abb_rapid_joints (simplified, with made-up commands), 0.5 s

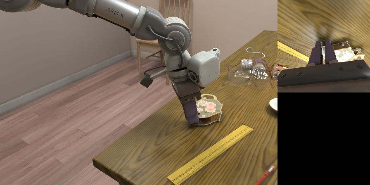R joints 29 81 -7 38 10 50 -7, 653 -372 30, 18 -9 -98, 46 89 0, 13. Torso joints 72. Camera 261 -762 391, 46 76 -46, 83 -55 -8
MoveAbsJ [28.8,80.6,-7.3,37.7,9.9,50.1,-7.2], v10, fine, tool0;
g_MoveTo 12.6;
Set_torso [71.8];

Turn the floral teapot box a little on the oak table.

MoveAbsJ [33.2,79.2,-0.9,40.2,7.9,49.7,-29.2], v60, fine, tool0;
g_MoveTo 8.6;
